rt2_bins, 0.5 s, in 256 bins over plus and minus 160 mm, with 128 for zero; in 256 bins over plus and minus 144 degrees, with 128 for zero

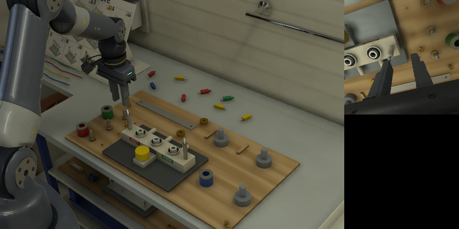R 496 229 915, 1 0 -100, -15 99 0, 32. Base. Camera -160 -925 1768, 48 66 -57, 78 -62 -7

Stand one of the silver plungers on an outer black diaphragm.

0 120 182 75 128 128 128 181 128 128 128
